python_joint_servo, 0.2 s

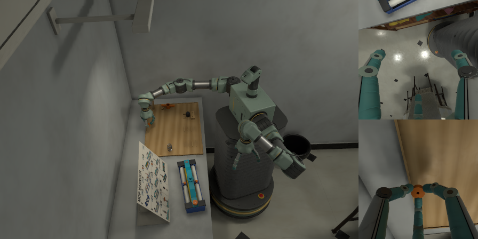R joints 88 29 -94 42 -119 102 36, 655 -335 72, 0 1 -100, -58 82 1, 23, tips 0 -20 145, 17 10 144, -17 10 145. L joints 153 76 -109 130 -109 146 -89, 254 360 329, 0 0 -100, 0 -100 0, 142, tips 0 82 147, 71 -41 147, -71 -41 147. Torso joints 302. Base. Camera 813 1202 1624, -18 -68 -71, -95 31 -6
right.servo_j([1.533, 0.513, -1.632, 0.735, -2.082, 1.789, 0.622])
right.gripper.move(0.023)
right.move_thumb(0.000, -0.020, 0.145)
right.move_index(0.017, 0.010, 0.144)
right.move_middle(-0.017, 0.010, 0.145)
left.servo_j([2.666, 1.325, -1.899, 2.270, -1.897, 2.548, -1.553])
left.gripper.move(0.142)
left.move_thumb(0.000, 0.082, 0.147)
left.move_index(0.071, -0.041, 0.147)
left.move_middle(-0.071, -0.041, 0.147)
torso.move(0.302)
base.move(0.000, 0.000, 0.000)

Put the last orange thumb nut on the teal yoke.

right.servo_j([1.536, 0.520, -1.636, 0.769, -2.082, 1.790, 0.604])
right.gripper.move(0.008)
right.move_thumb(0.000, -0.010, 0.141)
right.move_index(0.004, 0.003, 0.138)
right.move_middle(-0.003, 0.002, 0.138)
